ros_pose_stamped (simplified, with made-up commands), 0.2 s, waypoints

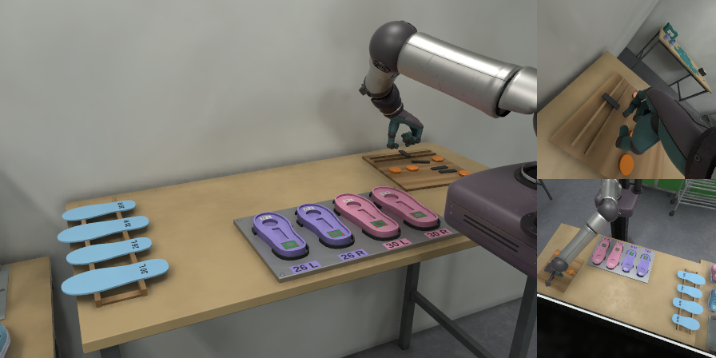R 673 -152 51, -1 0 -100, 1 -100 0, 14, tips 17 27 107, 18 67 108, 6 43 74, -10 40 66, -22 39 59. Base. Camera -457 739 555, 85 -35 -40, -38 -92 -1
pose: {position: {x: 0.6733, y: -0.1516, z: 0.0507}, orientation: {x: 1.000, y: 0.005, z: -0.003, w: 0.000}}
gripper: {position: 0.0137}
thumb: {thumb_x: 0.0175, thumb_y: 0.0267, thumb_z: 0.1067}
index: {index_x: 0.0175, index_y: 0.0673, index_z: 0.1076}
middle: {middle_x: 0.0063, middle_y: 0.0433, middle_z: 0.0743}
ring: {ring_x: -0.0099, ring_y: 0.0400, ring_z: 0.0662}
little: {little_x: -0.0216, little_y: 0.0388, little_z: 0.0593}
base: {forward: 0.0000, left: 0.0000, turn_left: 0.000}

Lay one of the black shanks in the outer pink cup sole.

pose: {position: {x: 0.6973, y: -0.1889, z: 0.0330}, orientation: {x: 0.998, y: -0.063, z: -0.002, w: -0.001}}
gripper: {position: 0.0139}
thumb: {thumb_x: 0.0175, thumb_y: 0.0260, thumb_z: 0.1068}
index: {index_x: 0.0173, index_y: 0.0675, index_z: 0.1080}
middle: {middle_x: 0.0063, middle_y: 0.0433, middle_z: 0.0745}
ring: {ring_x: -0.0100, ring_y: 0.0407, ring_z: 0.0665}
little: {little_x: -0.0212, little_y: 0.0389, little_z: 0.0590}
base: {forward: -0.0002, left: 0.0000, turn_left: 0.000}
